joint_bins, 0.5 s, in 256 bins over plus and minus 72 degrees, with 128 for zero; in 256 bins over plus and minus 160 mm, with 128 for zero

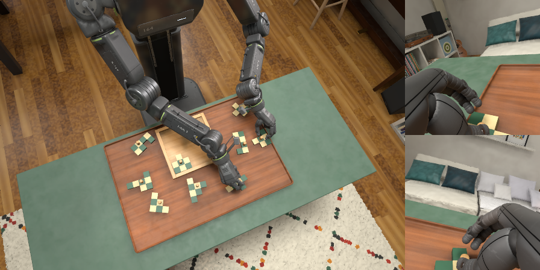R joints 38 -7 -42 51 -17 -34 79, 661 70 49, 33 42 -85, 94 -25 24, 18, tips 13 24 104, 20 54 106, 5 55 105, -8 34 55, -18 33 50. L joints 8 34 -32 106 -15 -63 98, 534 234 58, 45 -21 -87, -70 -69 -19, 23, tips 13 -22 104, 20 -57 106, 5 -57 106, -8 -33 56, -18 -33 50. Torso joints 793. Base. Camera 742 -147 1008, -30 15 -94, 39 92 3

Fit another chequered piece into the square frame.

132 130 117 121 128 131 141 26 128 128 128 128 127 128 128 123 128 128 128 128 128 128 128 128 128 128 128 128 128 128 72 128 128 128 128 128 128 128 128 128 128 128 128 128 128 128 128 128 128 128
